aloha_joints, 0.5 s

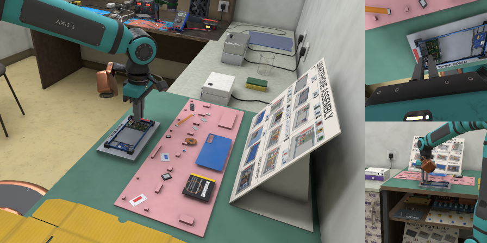R joints -45 -5 118 0 67 -135, 426 362 42, 0 0 -100, -1 -100 0, 11. Camera 749 -311 523, -21 81 -55, 95 31 9
[-0.781, -0.096, 2.062, -0.001, 1.174, -2.354, 0.10]

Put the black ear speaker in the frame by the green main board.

[-0.680, -0.034, 1.989, 0.001, 1.187, -1.840, 0.27]
